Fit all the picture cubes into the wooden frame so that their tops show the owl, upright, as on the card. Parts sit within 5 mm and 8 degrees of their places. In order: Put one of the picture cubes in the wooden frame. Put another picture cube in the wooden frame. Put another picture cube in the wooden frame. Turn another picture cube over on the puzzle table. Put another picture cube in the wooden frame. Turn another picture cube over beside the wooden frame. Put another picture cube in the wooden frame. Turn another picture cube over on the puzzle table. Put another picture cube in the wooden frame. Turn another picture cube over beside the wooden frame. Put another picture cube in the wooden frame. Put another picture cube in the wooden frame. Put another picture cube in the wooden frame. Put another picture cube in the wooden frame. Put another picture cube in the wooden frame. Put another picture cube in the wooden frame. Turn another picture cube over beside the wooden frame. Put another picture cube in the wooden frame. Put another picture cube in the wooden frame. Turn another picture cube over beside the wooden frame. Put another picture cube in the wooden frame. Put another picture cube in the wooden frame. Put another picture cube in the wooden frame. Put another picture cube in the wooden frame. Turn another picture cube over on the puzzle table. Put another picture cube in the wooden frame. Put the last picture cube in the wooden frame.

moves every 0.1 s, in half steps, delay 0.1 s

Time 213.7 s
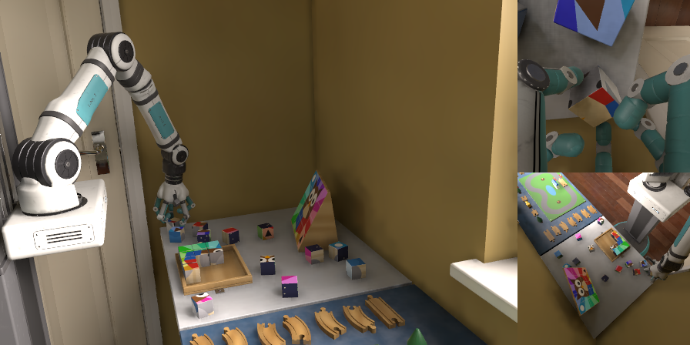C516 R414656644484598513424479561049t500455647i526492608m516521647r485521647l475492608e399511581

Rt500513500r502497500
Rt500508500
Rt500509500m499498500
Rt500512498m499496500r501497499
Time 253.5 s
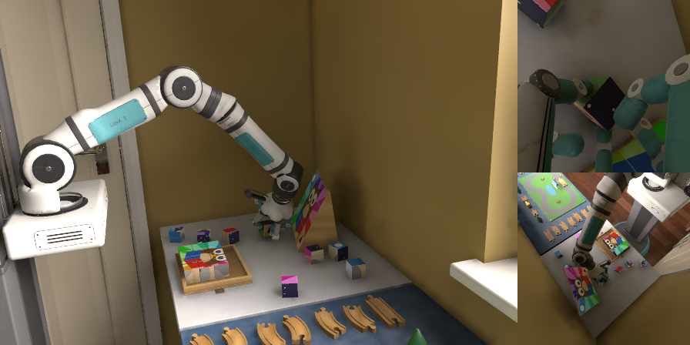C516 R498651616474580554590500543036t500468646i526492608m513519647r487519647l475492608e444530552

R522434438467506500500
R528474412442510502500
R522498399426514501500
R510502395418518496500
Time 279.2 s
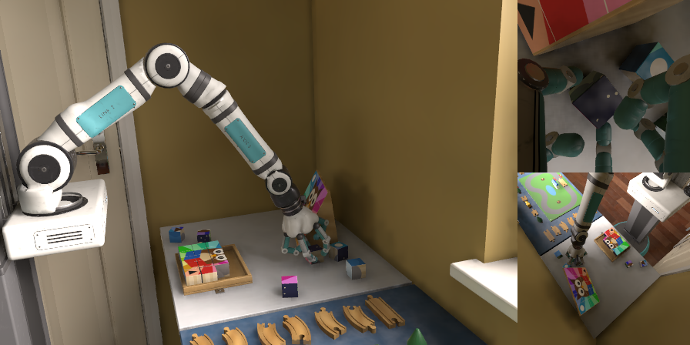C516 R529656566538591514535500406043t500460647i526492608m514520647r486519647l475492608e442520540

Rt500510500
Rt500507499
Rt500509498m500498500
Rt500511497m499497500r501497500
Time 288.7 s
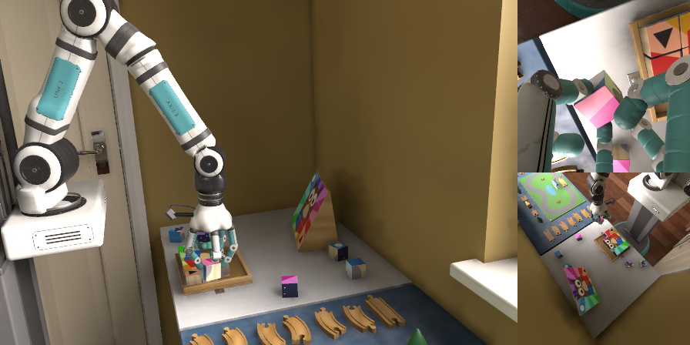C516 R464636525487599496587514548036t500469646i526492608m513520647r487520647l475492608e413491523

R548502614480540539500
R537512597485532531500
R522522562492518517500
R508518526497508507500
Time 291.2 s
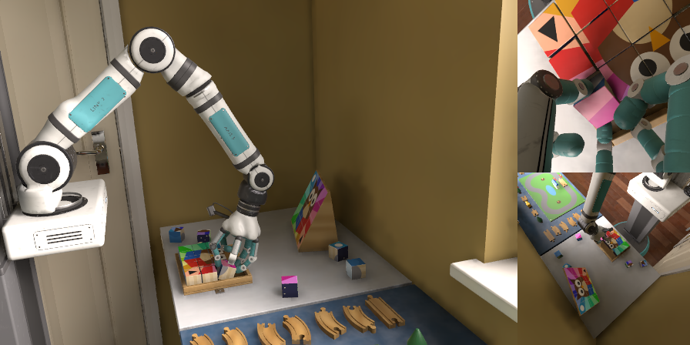C516 R470653546464593490590537524036t500469646i526492608m513520647r487520647l475492608e436511538

hold
hold
Rt500489500m500498499r500497499
Rt500486500m500496499r500496499
Rt500487499m500495498r501495498
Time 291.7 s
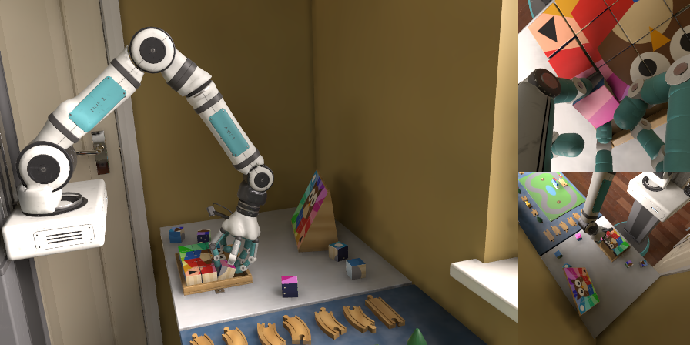C516 R470653546464593490590537524039t500461646i526492608m513518647r486518647l475492608e436511538

Rt500487500m500498499r501498499
Rt500495500m500501500r500501500
Rt500499501m500502501r500502501
Rm500502501r500502501
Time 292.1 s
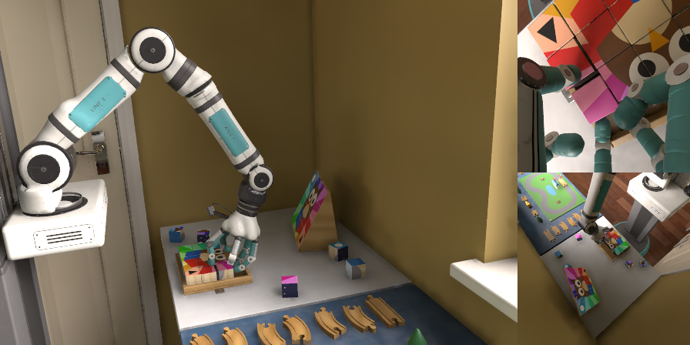C516 R470653546464593490590537524044t500452647i526492608m513517646r487517646l475492608e436511538

hold
hold
R499480498
R504462499499502498500
R532446505498508497500
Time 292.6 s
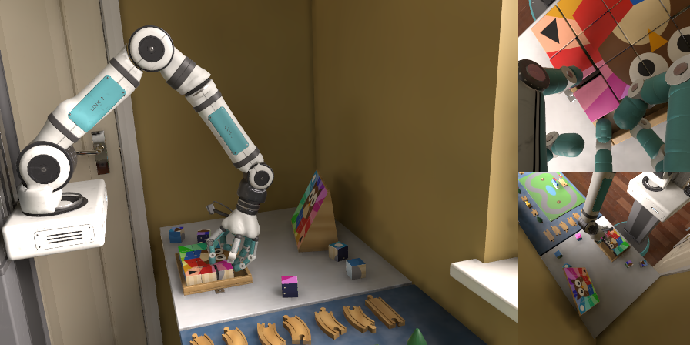C516 R470649546465593490590536524044t500453647i526492608m513518646r487518647l475492608e434509537

R564442513497520495500
R595456521496538491500
R615476525496554486500
R623490527495564484500
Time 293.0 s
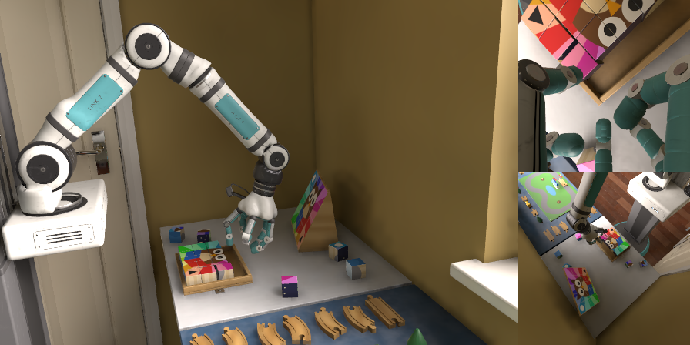C516 R489640551469595496595531499044t500453647i526492608m513518646r487518647l475492608e436511536

R624494529496568486500
R626496528498568487500
R626498528500568488500
R626502528501568490500
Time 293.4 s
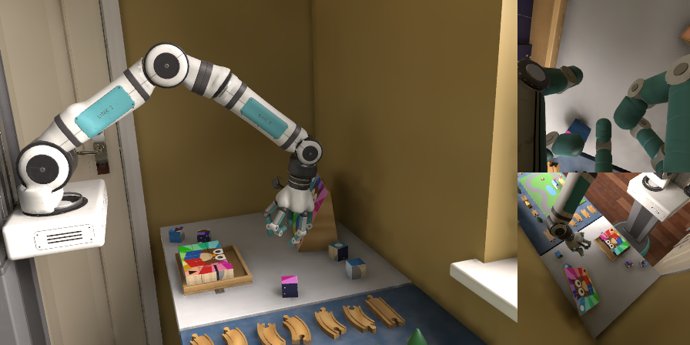C516 R516640558478597507585522452044t500453647i526492608m513518646r487518647l475492608e446523536

R621508528503568491500
R609510524504556492500
R594510520504544495500
R578510516503530498500
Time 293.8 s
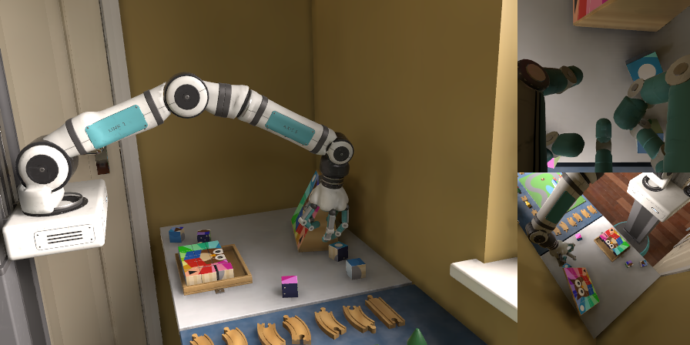C516 R540641564487598515559520422044t500453647i526492608m513518646r487518647l475492608e455543537

R562514514503518498500
R540514510
R519514504
R507508500
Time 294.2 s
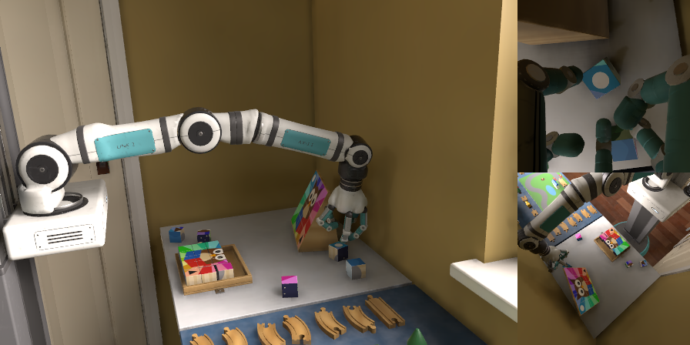C516 R550645567488598518553521418044t500453647i526492608m513518646r487518647l475492608e459561537

hold
hold
hold
R497508502
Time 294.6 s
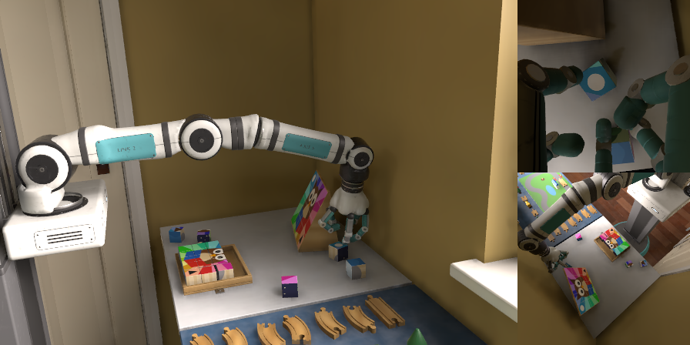C516 R550645567489598518553521418044t500453647i526492608m513518646r487518647l475492608e459563537

R493522504
R491538508500502500500
R491544508
R491540508
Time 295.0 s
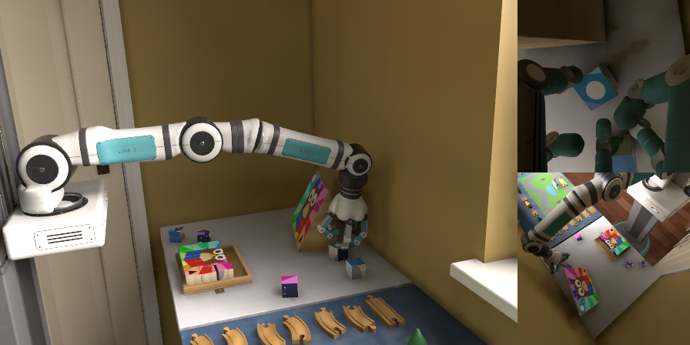C516 R549653569489598518552521417044t500453647i526492608m513518646r487518647l475492608e459566538

R494526506
R495512503
hold
hold
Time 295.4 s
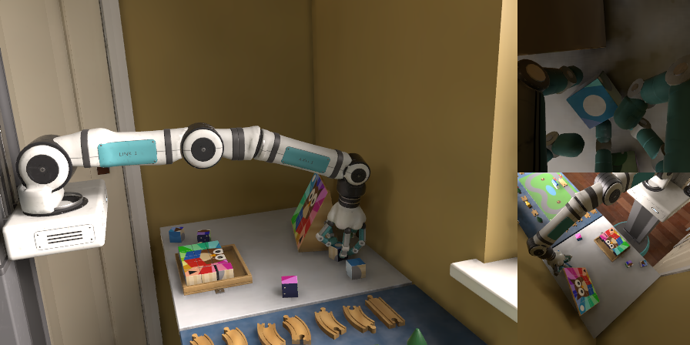C516 R548657570489598518552521417044t500453647i526492608m513518646r487518647l475492608e459568539

hold
R498498497
hold
Rt500514500
hold
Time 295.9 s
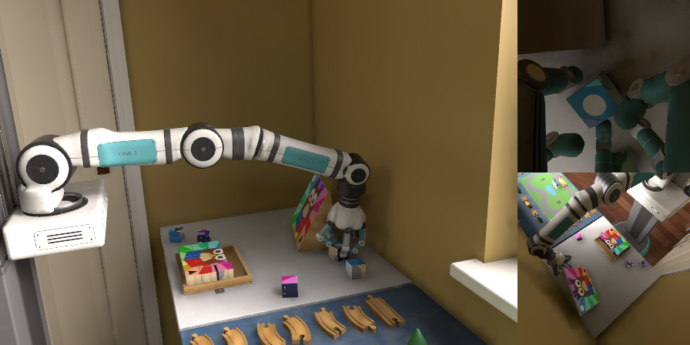C516 R549657569489598518552521417044t500453647i526492608m513518646r487518647l475492608e459568539

Rt500514500
Rt500510499
Rt500514498
Rt500517496r499498499
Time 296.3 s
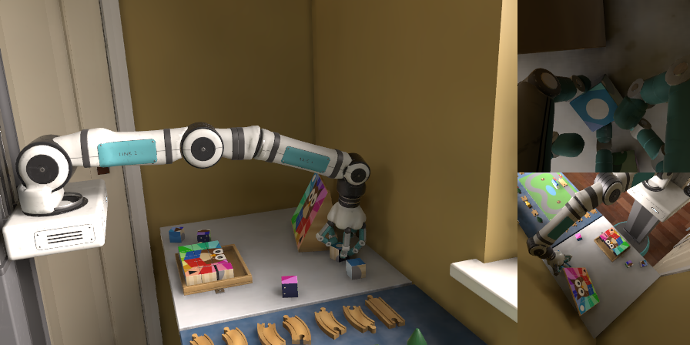C516 R549656569489598518552521417038t500466648i526492608m513519647r487519647l475492608e459568539

Rt500518494m501496499r499496499
Rt500517492m501493498r499493497
Rt500515492m501488497r499489496
Rt500512492m501485495r500485495
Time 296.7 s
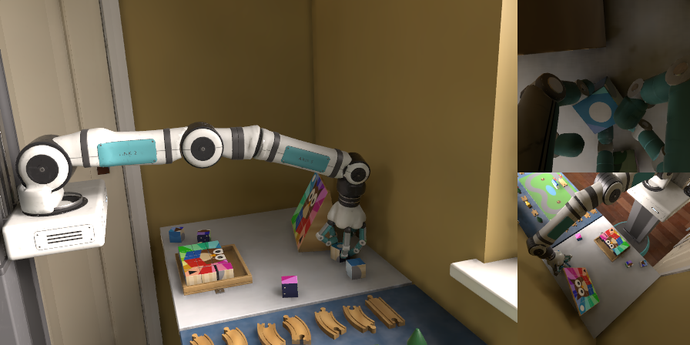C516 R549656570489598518552521417038t500471647i526492608m513523648r486522648l475492608e459568539

hold
hold
hold
R497480499
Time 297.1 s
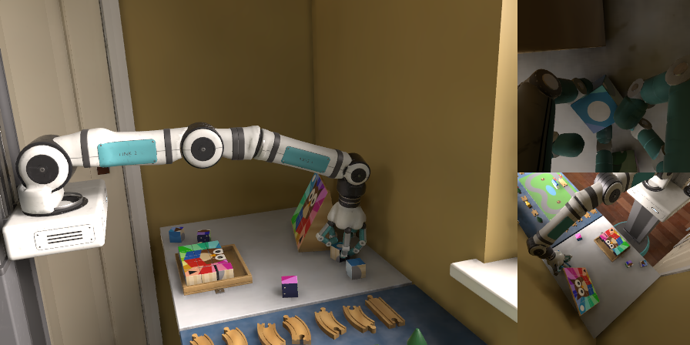C516 R549656569489598518552521417037t500468646i526492608m514519647r487519647l475492608e459568539

R494458499
R491426497
R478408493498496501500
R452420481498488504500
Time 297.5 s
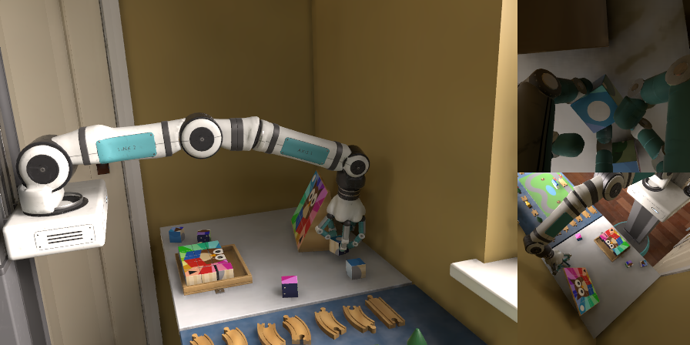C516 R548646569489598518552521417037t500468646i526492608m514519647r487519647l475492608e457554538

R426452474496478508500
R401478474493462512500
R384490483492444517500
R374496501496432519500
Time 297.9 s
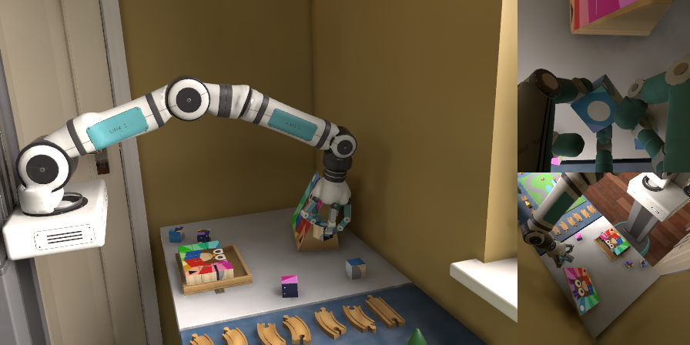C516 R531637564480597511568521430037t500468646i526492608m514519647r487519647l475492608e450533538

R373502521500430519500
R374506537507432517500
R376510545510432515500
R379510553513432516500
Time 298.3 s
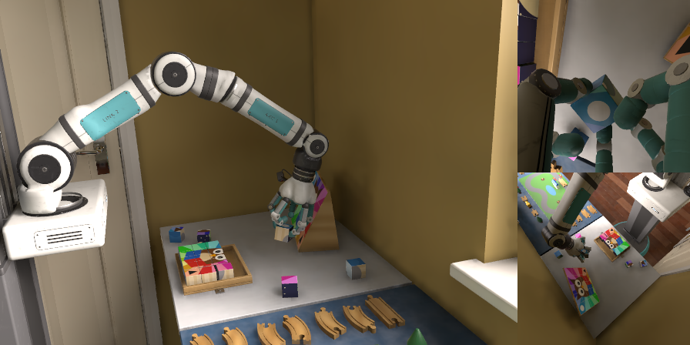C516 R504638569467594498590531470037t500468646i526492608m514519647r487519647l475492608e442521545

R381508556512434518500
R388502559512444518500
R395496559513456516500
R421498547508474509500
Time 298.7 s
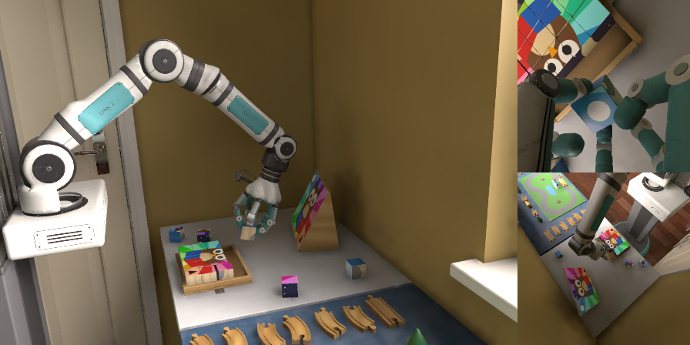C516 R476639582458590489588544518037t500468646i526492608m514519647r487519647l475492608e434516553

R449502531503490505500
R475504514
R491500504501500502500
hold
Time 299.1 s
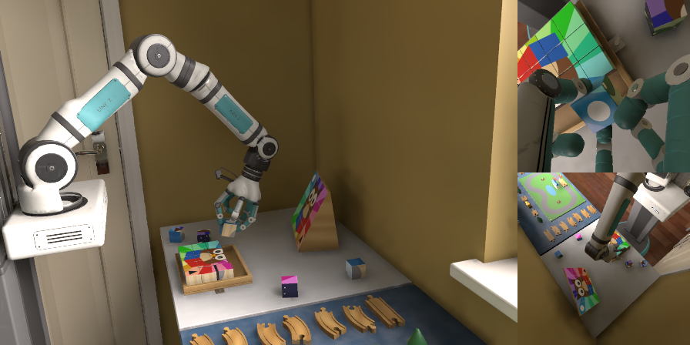C516 R469640586456589488586545523037t500468646i526492608m514519647r487519647l475492608e431515556

hold
R499508498502500496500
R497522499502502492500
R497536499502502492500
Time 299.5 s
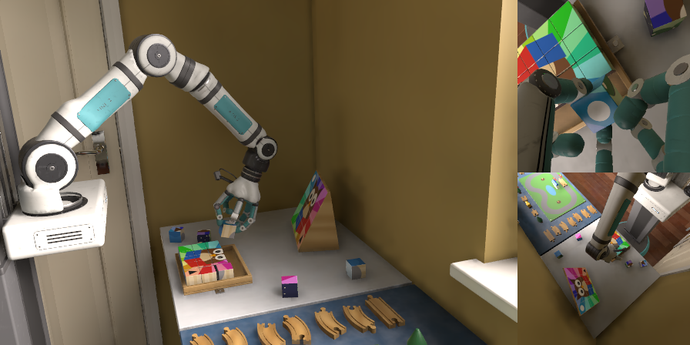C516 R469642586459590489587543523037t500468646i526492608m514519647r487519647l475492608e431514556

R497544499
R496534501
R492520503502500499500
R492514503
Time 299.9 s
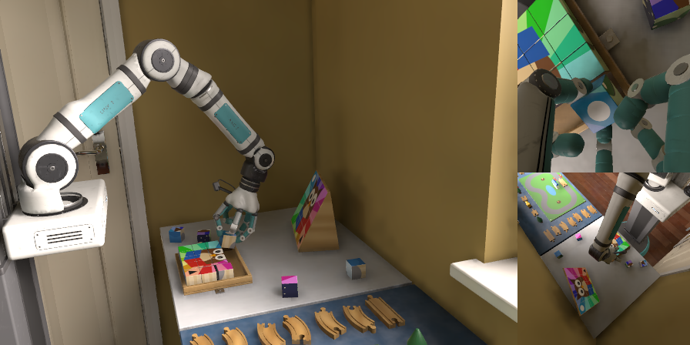C516 R468649587460591490588541523037t500468646i526492608m514519647r487519647l475492608e433517558

R493516500
R496514498
R499512498
hold
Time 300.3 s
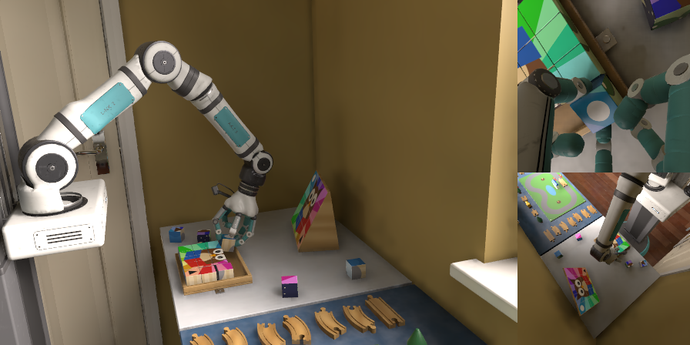C516 R468653587460591490588541523036t500467646i526492608m513519647r487519647l475492608e434519558

hold
hold
hold
Rt500489500m500499500r500499500
Rt500486500r501499500
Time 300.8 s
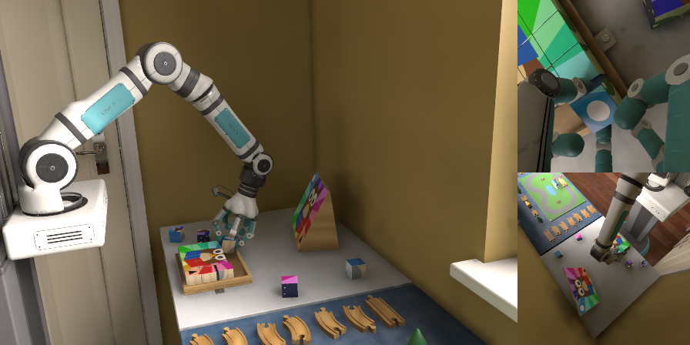C516 R468653587461591490588541523037t500466646i526492608m513518647r487518647l475492608e434519558

Rt500486500m499499500
Rt500489500
Rt500498500
Rt500502500
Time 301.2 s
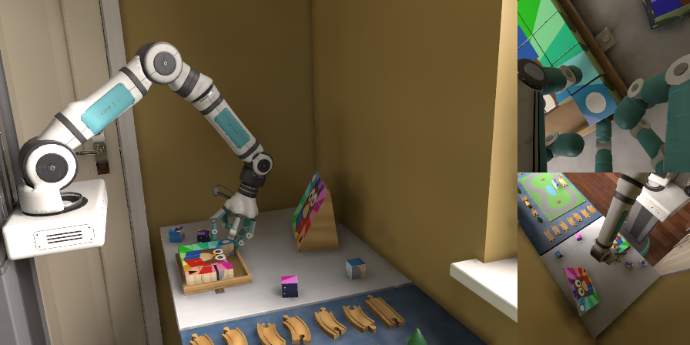C516 R468653587461591490588541523046t500451646i526492608m513518647r487518647l475492608e434519558

Rt500503500m501500500
hold
hold
R499480498r500501500
R496460501502496499500
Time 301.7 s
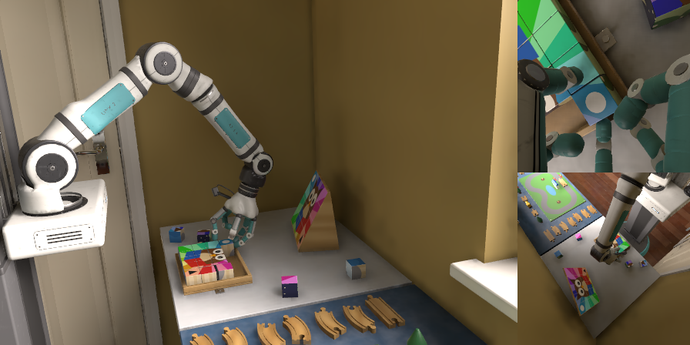C516 R468653587460591490588541523044t500454646i526492608m513518647r487518647l475492608e434519558

R475444514511474498500
R454442528522450497500t500499500
R442458536530430495500
R444480534533416495500
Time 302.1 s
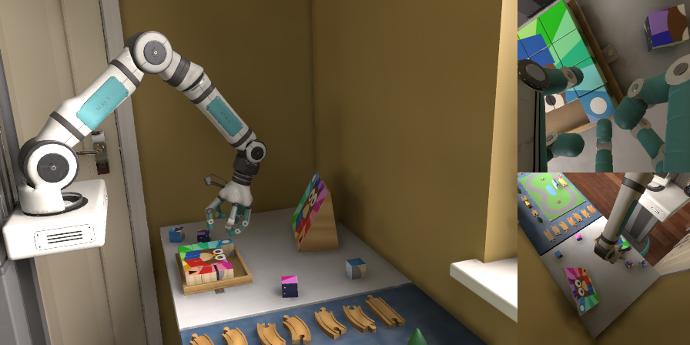C516 R462642592465593491580535548045t500453646i526492608m513518647r487518647l475492608e424508558

R446492535533410495500
R446496535532410494500
R445496533531408492500
R445496533528408491500
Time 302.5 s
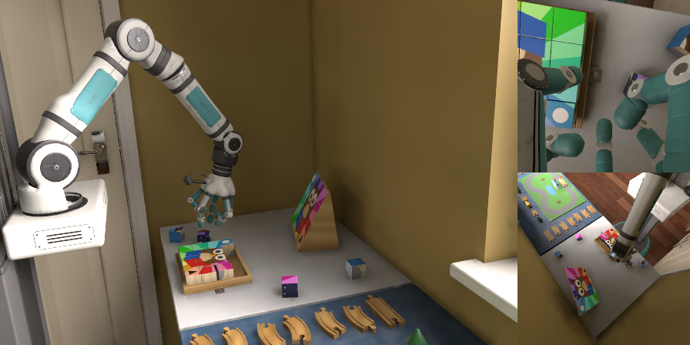C516 R450641599474596493533515593045t500453646i526492608m513518647r487518647l475492608e414503559

R447498532523408492500
R445500533521406491500
R445500533519406490500
R445502533518406491500
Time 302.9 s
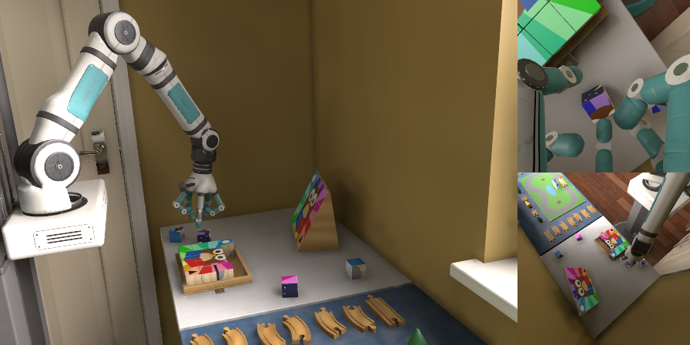C516 R439641607485599495466499594045t500453646i526492608m513518647r487518647l475492608e406499561

R448502534515406490500
R446504535511406488500
R441506538510408486500
R438510541508416490500
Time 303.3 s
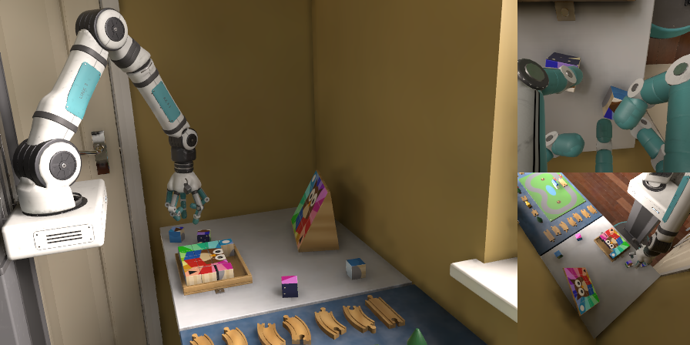C516 R428642615495600498413497550045t500453646i526492608m513518647r487518647l475492608e398497564

R445512533504442492500
R459512525502472496500
R477508513502492499500
hold
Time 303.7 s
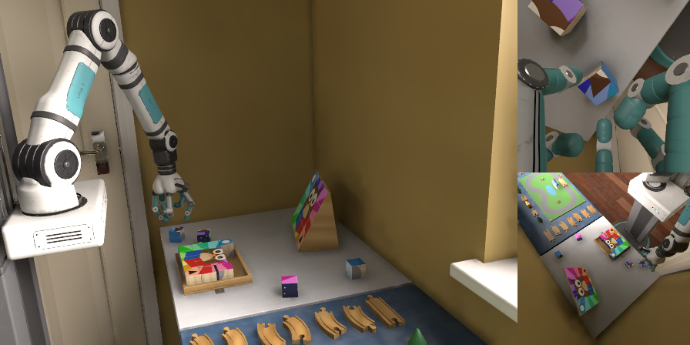C516 R418645621500600500401500516045t500453646i526492608m513518647r487518647l475492608e393498568

hold
hold
hold
R501508497
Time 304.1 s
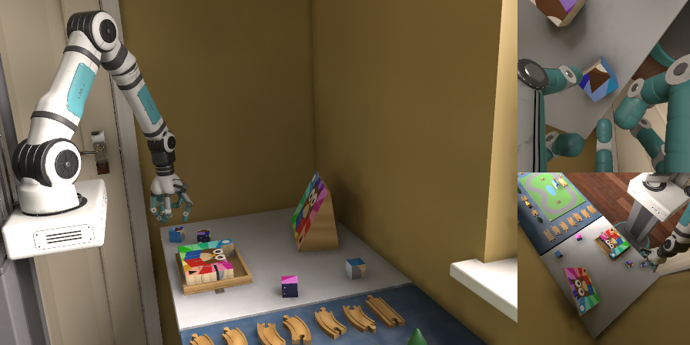C516 R417645622500600500401500516045t500453646i526492608m513518647r487518647l475492608e393498568

R501518497
R501532497
R501538497
R502534496
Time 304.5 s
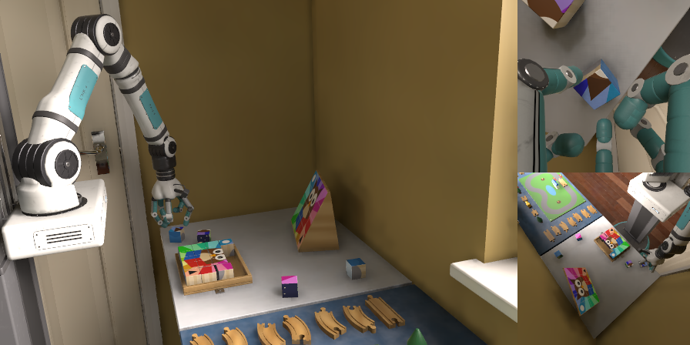C516 R418651621500600500401500516045t500453646i526492608m513518647r487518647l475492608e395502572

R501524497
R501512497
hold
hold
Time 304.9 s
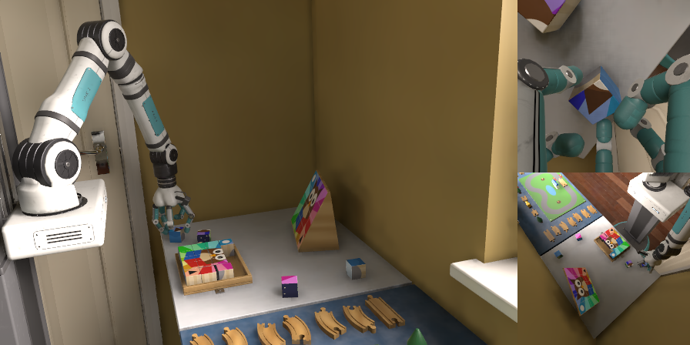C516 R418655621500600500401500516045t500453646i526492608m513518647r487518647l475492608e397504574

hold
Rt500513501
hold
Rt500514500
Rt500508499
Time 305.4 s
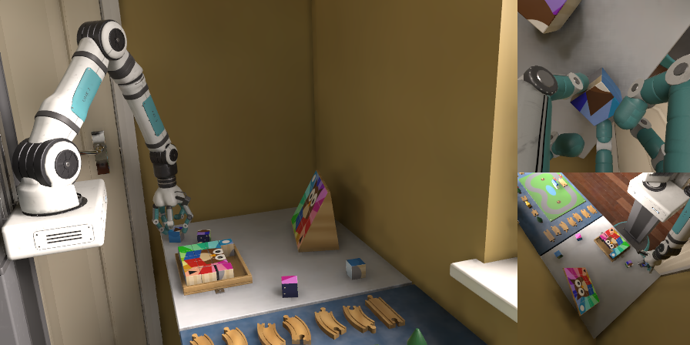C516 R418655621500600500401500516038t500464647i526492608m514518647r487519647l475492608e396504574

Rt500510498m499500500r499499500
Rt500513497
Rt500515496m498498499r499496499
Rt500515495m499496498r499494498
